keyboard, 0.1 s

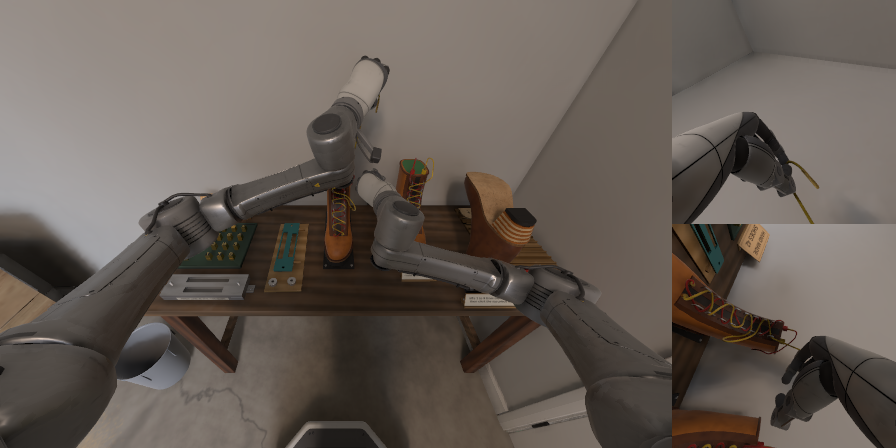R 127 345 541, 49 33 81, -79 -22 57, 6, tips 17 35 122, 19 69 124, 6 47 80, -11 43 72. L 88 118 602, 18 25 95, -41 90 -15, 0, tips 18 -43 124, 19 -59 125, 7 -48 67, -11 -46 60. Base. Head 0 42. Camera 610, 0 67 74, 100 0 0

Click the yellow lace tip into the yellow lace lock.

R> a15 r6 w2 q8 l4 L> r25 w2
